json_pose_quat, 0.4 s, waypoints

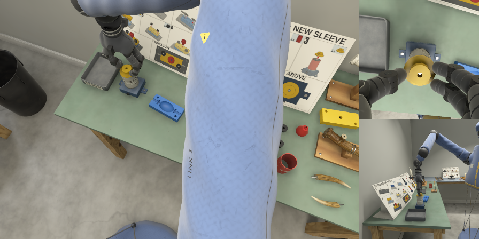R 765 150 147, -1 0 -100, -11 -99 0, 39, tips 0 -31 177, 15 30 178, -15 30 178. Base. Camera 285 -169 901, 38 10 -92, 21 -98 -2
{"arm": {"position": [0.765, 0.150, 0.147], "rotation": [0.002, -0.998, 0.056, 0.005], "gripper": 0.039, "thumb": [0.000, -0.031, 0.177], "index": [0.015, 0.030, 0.178], "middle": [-0.015, 0.030, 0.178]}, "base": [0.000, 0.000, 0.000]}

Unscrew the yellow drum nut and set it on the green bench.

{"arm": {"position": [0.766, 0.150, 0.146], "rotation": [0.003, -0.884, 0.467, 0.006]}, "base": [-0.001, 0.000, 0.000]}
